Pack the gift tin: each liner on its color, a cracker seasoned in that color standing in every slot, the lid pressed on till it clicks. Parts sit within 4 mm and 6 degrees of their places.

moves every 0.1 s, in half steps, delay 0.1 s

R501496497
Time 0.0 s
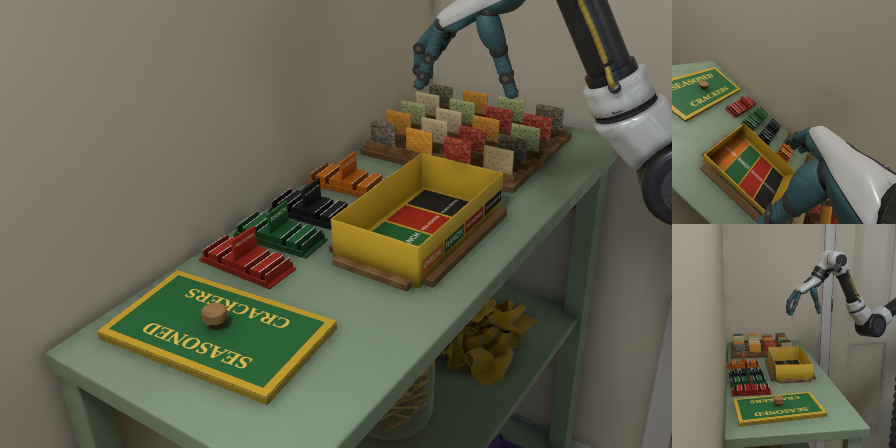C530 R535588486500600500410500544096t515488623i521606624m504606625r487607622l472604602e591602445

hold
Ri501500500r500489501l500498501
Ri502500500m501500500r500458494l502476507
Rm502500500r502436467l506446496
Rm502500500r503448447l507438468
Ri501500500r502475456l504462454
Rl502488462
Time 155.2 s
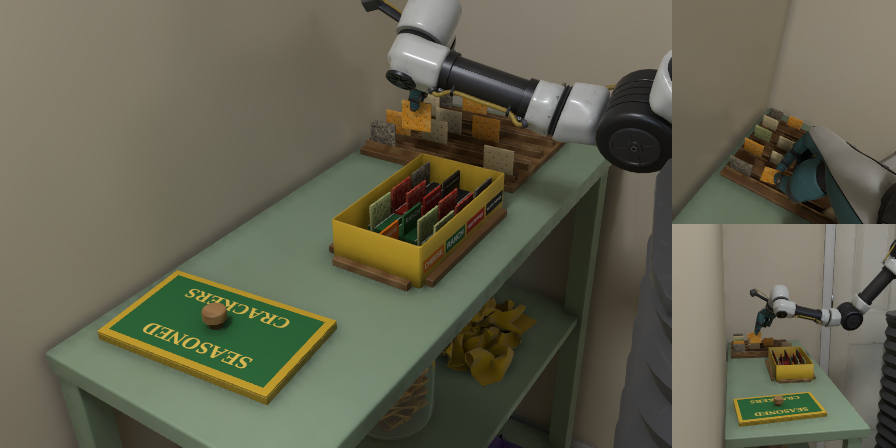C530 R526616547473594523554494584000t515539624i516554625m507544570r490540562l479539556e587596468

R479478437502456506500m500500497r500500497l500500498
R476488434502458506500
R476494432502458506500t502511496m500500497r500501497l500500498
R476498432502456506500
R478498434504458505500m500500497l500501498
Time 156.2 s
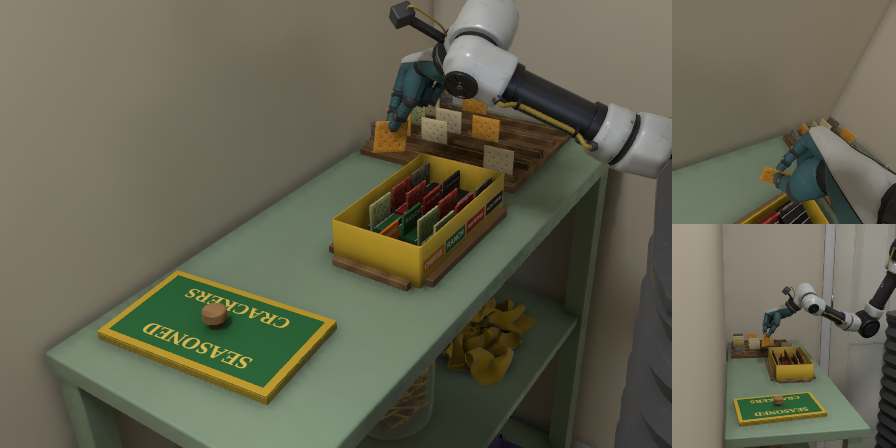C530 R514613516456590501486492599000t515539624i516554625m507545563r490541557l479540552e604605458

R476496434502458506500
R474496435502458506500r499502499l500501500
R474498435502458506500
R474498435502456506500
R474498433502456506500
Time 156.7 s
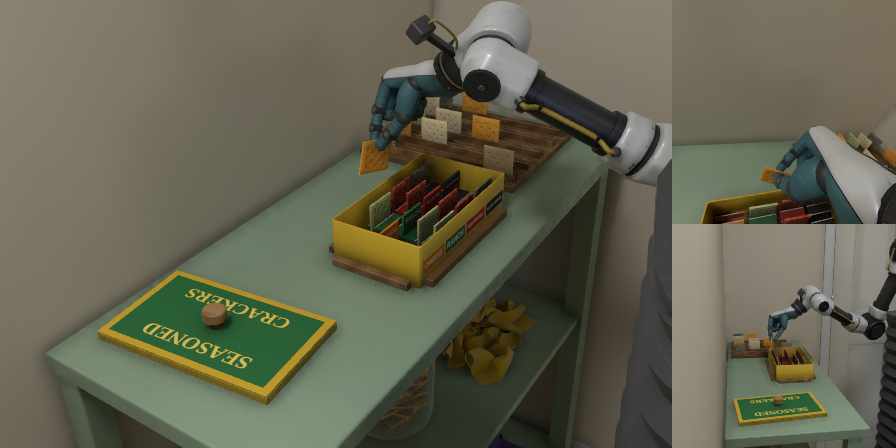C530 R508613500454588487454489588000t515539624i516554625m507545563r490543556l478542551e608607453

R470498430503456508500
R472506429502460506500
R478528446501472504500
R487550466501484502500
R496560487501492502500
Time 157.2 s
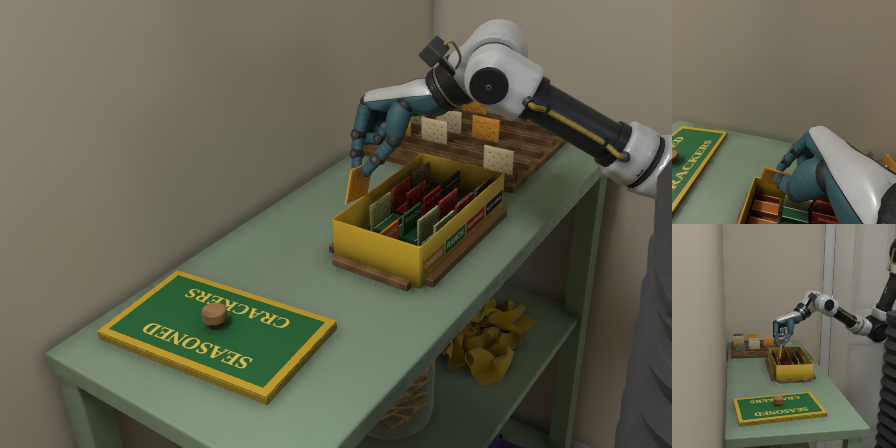C530 R502616485457587475430485570000t515539624i516554625m507545563r489543556l478542551e607609448

R501552496
R502530499500500500500
hold
hold
hold
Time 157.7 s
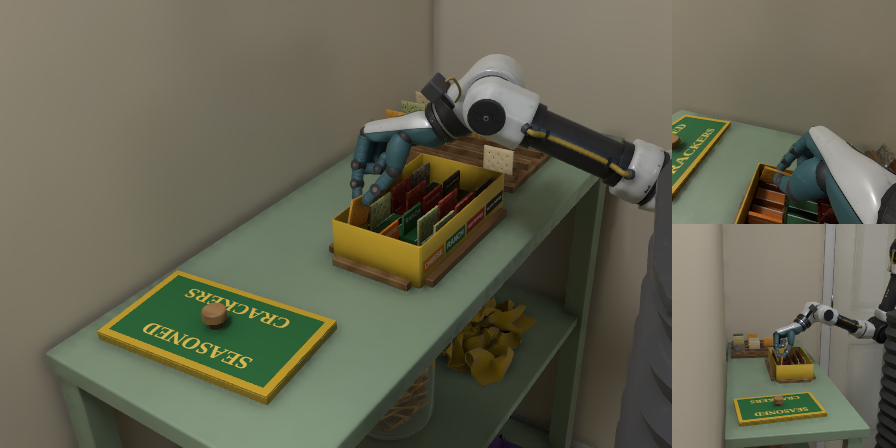C530 R502625484457586474429485569000t515539624i516554625m507545563r489543556l478542551e609610445

hold
hold
R497498499
hold
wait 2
R498498494502504499500
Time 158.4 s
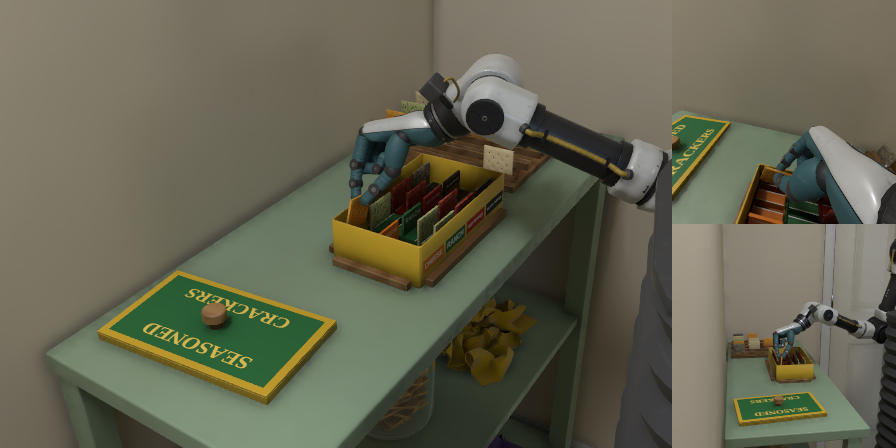C530 R502625484457586474429485569000t515539624i516554625m507545563r489543556l478542551e609610445

R499500492503508497500
R499504492503508497500
R499508496
R499512498
R500514500
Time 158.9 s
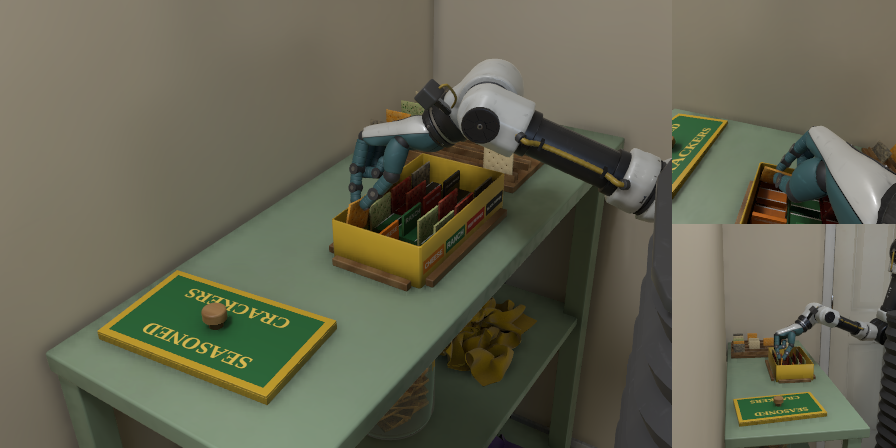C530 R502626484457587478432485571000t515539624i516554625m507545563r489543556l478542551e607611441

R500518500
R500520500502500499500
R500514500
R501508497505500496500
R496502493514500491500
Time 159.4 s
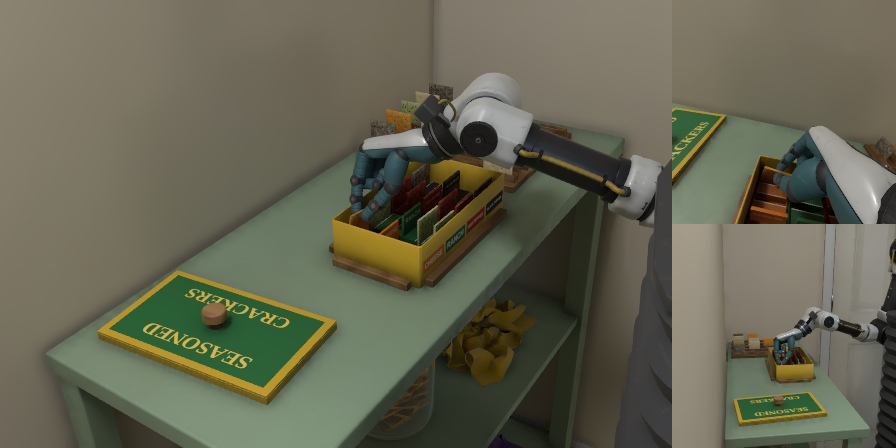C530 R502631484457588478431484571000t515539624i516554625m507545563r489543556l478542551e608611440

R492500488520500485500
R492498488517500488500
hold
hold
hold
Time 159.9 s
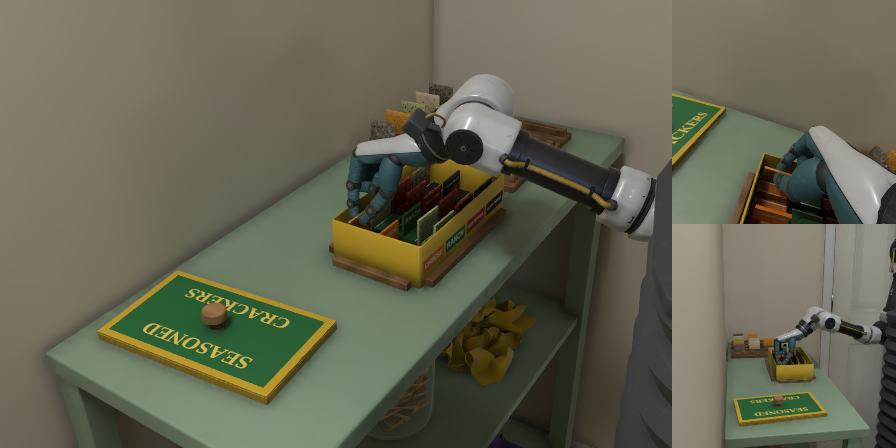C530 R501631483464593488430482569000t515539624i516554625m507545563r489543556l478542551e603612434

hold
hold
R499498496
R499500496
hold
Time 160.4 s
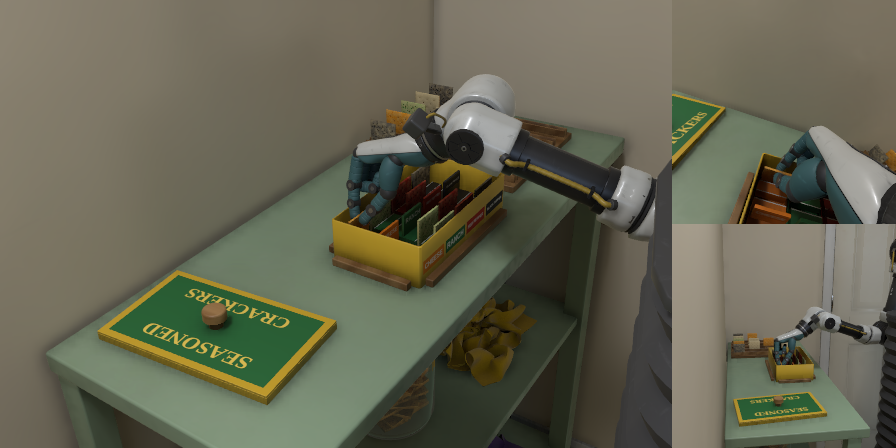C530 R501631483464592487430482569000t515539624i516554625m507545563r489543556l478542551e603612434

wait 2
Rt502508498i501492497
Rt500503499i500497499
R501496497t500499500i500501500
Rt500497500i500503500
R501498497t500495500i499505500
hold
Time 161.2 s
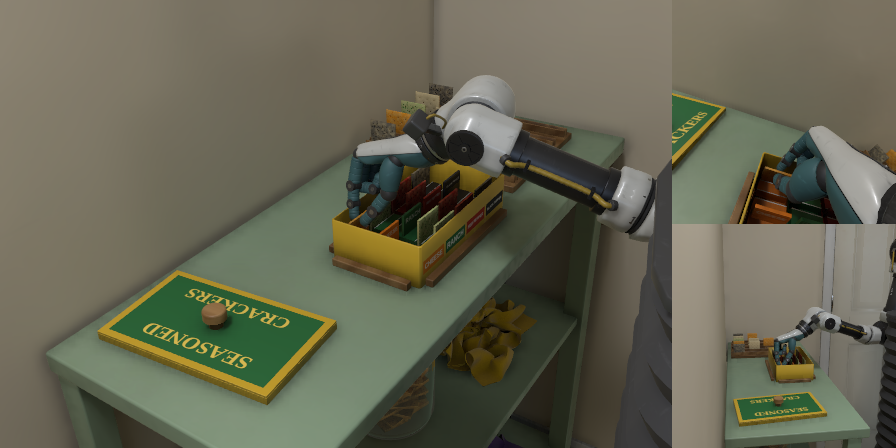C530 R501632483464592487430482569000t515537624i516556626m507545563r489543556l478542551e603612434

Rt500498500i499504500m500500502r500499501l500499501
Rm500501503l500500503
R499494498i500503500r500499502
R499478498m500500502l500500502
R503460503500502500500i500503500r500500502
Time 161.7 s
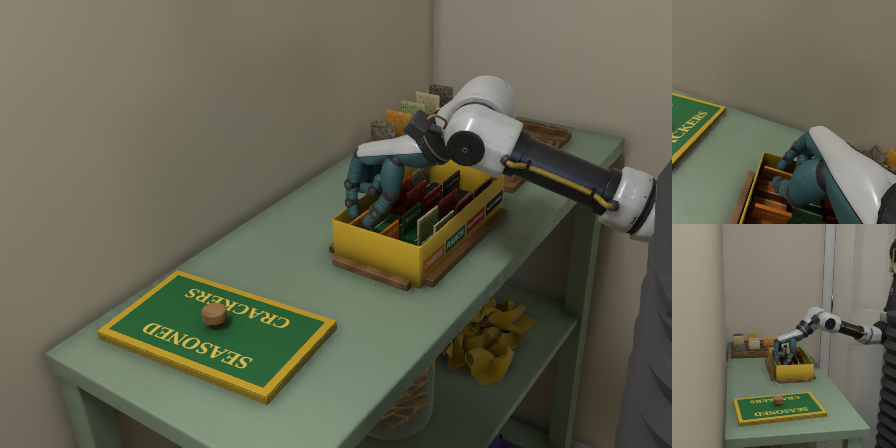C530 R501632483464592487430482569004t515533624i516559625m507545565r490542557l477542553e603612433

R516444522498514501500m500499501r500499502
R534442546496526501500i499500500m500500502r500500503l501500502
R555458572497542503500t500499500r500501504l501498503
R572480592495554504500i500499500m500498505r500501504l501499502
R579496600495560504500r500500502l500499502
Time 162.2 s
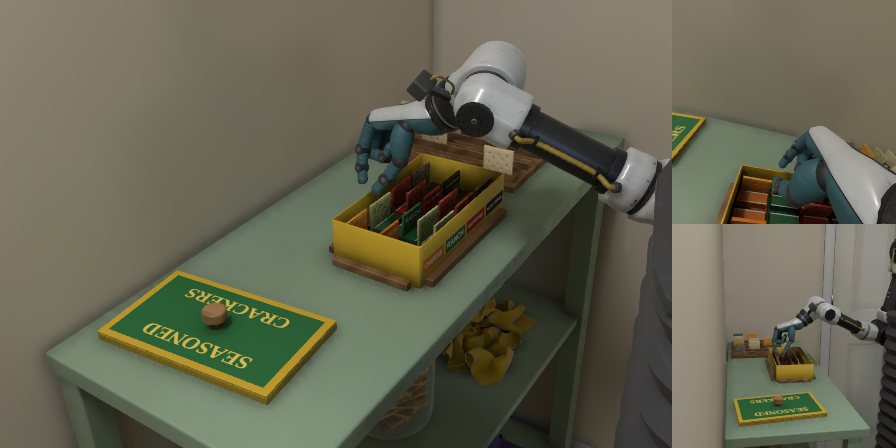C530 R507621491461592491442483579005t515533624i515562625m507545568r490542561l478541555e606611440

R578498603495562504500m499499504r500500502l500500502
R576498603495562504500r500499501
R576498603495564504500m500500502r500499501
R576498603495564504500m500500502r500499501l501500501
R576498603495564504500
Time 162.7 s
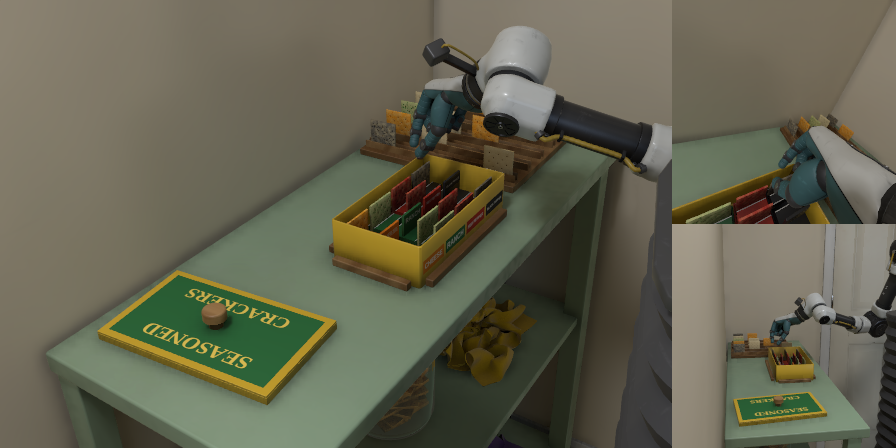C530 R525621516458590507487486598005t515532624i516561625m506543573r490542564l478540558e619605457

R576496603495564504500r500499501
R576498603495562504500r500499501l501499501
R576496603495562504500
R574498604495562504500
R570502597495556504500
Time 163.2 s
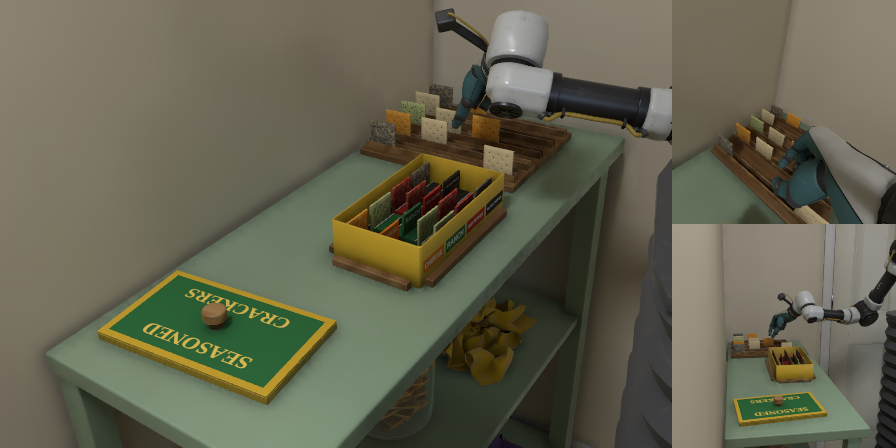C530 R544621542463590524538491592005t515532624i516561625m506543574r490540566l479539560e624596472

R562510585495548504500
R544524557497532503500
R521536527500516500500
R506542506
R499536498
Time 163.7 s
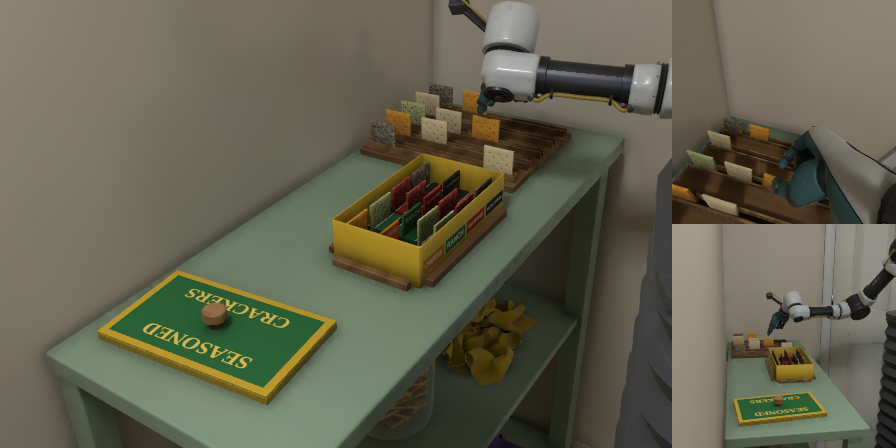C530 R557626560470590532567496574005t515532624i516561625m506543574r490540566l479539560e621591479

R499522496500500500500
hold
R499498498
hold
hold
hold
